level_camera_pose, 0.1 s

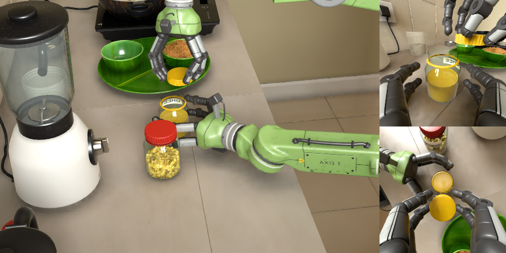R -50 660 1110, -6 97 -24, -96 1 29, 36, tips 18 -26 147, 18 26 146, -18 33 148, -18 -34 148. L -57 743 1069, -77 11 63, 64 0 77, 90, tips 18 53 146, 18 -53 147, -18 -53 147, -18 53 146. Camera 786, -2 58 81, 100 3 0
R488665528494597476404501529036t500500500i500500500m500500500r500500500 L486686517423511563564500577090t500500500i500500500m500500500r500500500

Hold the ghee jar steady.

R488665527493597476404500529036m500478494r500523494 L486685517424510564564500577090i500499500r500501500
